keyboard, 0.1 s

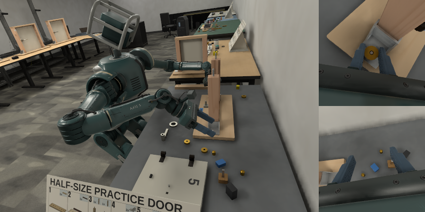R 131 426 578, 80 58 -17, -20 -1 -98, 75. L 301 590 1159, 13 71 -69, -98 -2 -20, 29. Base. Camera 1378, -7 48 88, 99 14 0

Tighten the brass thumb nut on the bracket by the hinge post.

L> f1 s1 e11 x10
